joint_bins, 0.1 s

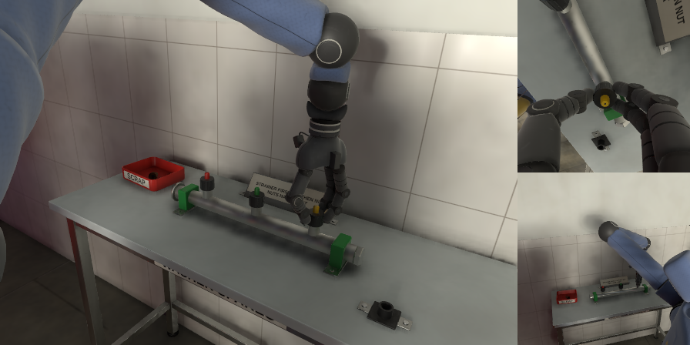R joints 120 8 103 113 62 20 -136, 463 -745 903, 0 0 -100, 21 -98 0, 25, tips 0 -25 176, 15 23 178, -15 23 178. Torso joints 561. Base. Camera -159 -408 1293, 87 -29 -40, -30 -95 4

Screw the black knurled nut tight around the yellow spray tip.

132 129 132 128 123 130 164 16 128 129 127 128 127 127 128 128 128 128 128 128 128
